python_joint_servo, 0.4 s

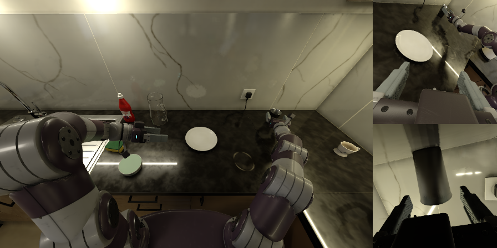R joints 40 50 40 34 -38 -33 -149, 673 -603 938, 93 -34 -10, 34 94 0, 93. L joints 23 2 10 123 -111 -76 74, 394 112 1061, 30 -86 -42, -79 -47 40, 94. Torso joints 588. Base. Head 0 43. Camera 24 -1 1469, 73 0 -68, 0 -100 0
right.servo_j([0.697, 0.873, 0.692, 0.585, -0.662, -0.580, -2.594])
right.gripper.move(0.093)
left.servo_j([0.410, 0.033, 0.168, 2.139, -1.936, -1.324, 1.287])
left.gripper.move(0.094)
torso.move(0.588)
base.move(0.000, 0.000, 0.000)
head.move(0.001, 0.751)

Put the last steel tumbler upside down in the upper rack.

right.servo_j([0.671, 1.152, 0.417, 0.447, -0.761, -0.466, -2.468])
left.servo_j([0.411, 0.031, 0.169, 2.140, -1.937, -1.325, 1.286])
